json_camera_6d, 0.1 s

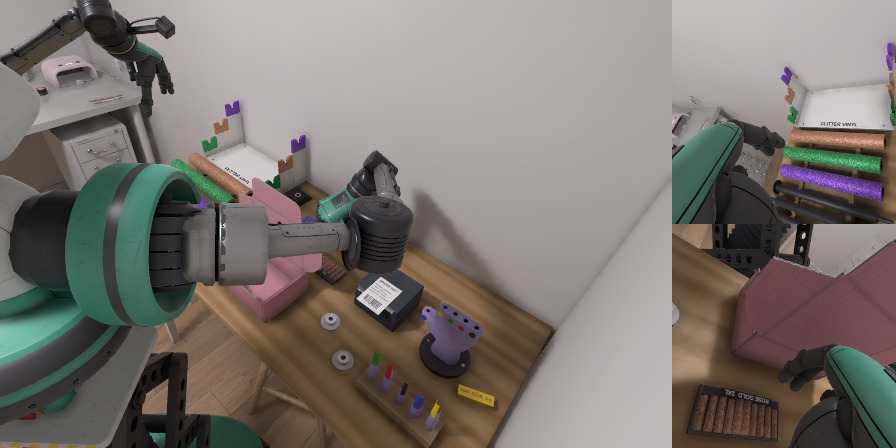R -12 37 967, -12 68 72, -91 21 -36, 72, tips 15 3 125, 24 90 126, 6 90 125, -10 40 66, -22 39 60. L -386 -270 832, -5 76 65, -1 65 -76, 96, tips 15 12 123, 23 -106 124, 6 -106 125, -10 -40 67, -21 -39 59. Base. Camera 761, 5 -75 -66
{"right": {"position": [-0.012, 0.037, 0.967], "rotation": [0.397, 0.698, -0.596, -0.910, 0.212, -0.357], "gripper": 0.072, "thumb": [0.015, 0.003, 0.125], "index": [0.024, 0.090, 0.126], "middle": [0.006, 0.090, 0.125], "ring": [-0.010, 0.040, 0.066], "little": [-0.022, 0.039, 0.060]}, "left": {"position": [-0.386, -0.270, 0.832], "rotation": [0.999, 0.047, 0.028, -0.009, 0.654, -0.756], "gripper": 0.096, "thumb": [0.015, 0.012, 0.123], "index": [0.023, -0.106, 0.124], "middle": [0.006, -0.106, 0.125], "ring": [-0.010, -0.040, 0.067], "little": [-0.021, -0.039, 0.059]}, "base": [0.000, 0.000, 0.000]}

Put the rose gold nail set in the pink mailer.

{"right": {"position": [-0.019, 0.056, 0.977], "rotation": [0.541, 0.654, -0.528, -0.830, 0.316, -0.459], "gripper": 0.072, "thumb": [0.015, 0.003, 0.125], "index": [0.024, 0.090, 0.126], "middle": [0.006, 0.090, 0.125], "ring": [-0.010, 0.040, 0.065], "little": [-0.021, 0.039, 0.060]}, "left": {"position": [-0.386, -0.270, 0.832], "rotation": [0.999, 0.046, 0.028, -0.009, 0.654, -0.757], "gripper": 0.096, "thumb": [0.015, 0.012, 0.123], "index": [0.023, -0.106, 0.124], "middle": [0.005, -0.106, 0.125], "ring": [-0.010, -0.040, 0.067], "little": [-0.021, -0.039, 0.059]}, "base": [0.000, 0.000, 0.000]}
